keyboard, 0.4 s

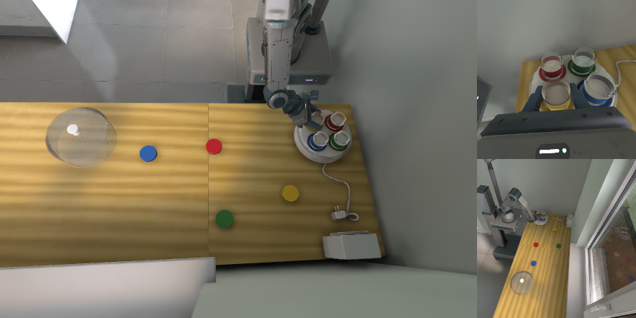R 350 745 433, 83 56 -5, -6 0 -100, 53. Camera 827, 7 94 34, 100 -8 0

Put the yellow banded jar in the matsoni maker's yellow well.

> z12
